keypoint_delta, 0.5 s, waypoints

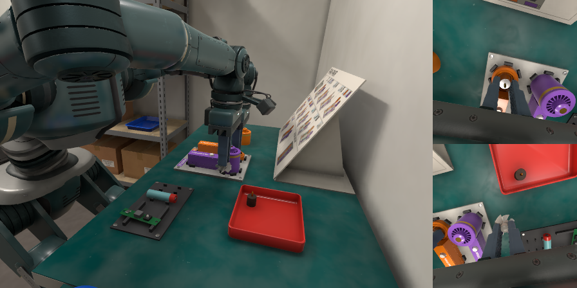R 26 234 495, -1 100 -1, -27 -1 -96, 13. L 70 269 650, 1 100 0, -27 0 -96, 19. Base. Camera 1114, 1 37 93, 100 -4 0

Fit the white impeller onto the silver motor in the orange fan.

R500500500499500496501500504 L500504500502501504499501495 B500500500
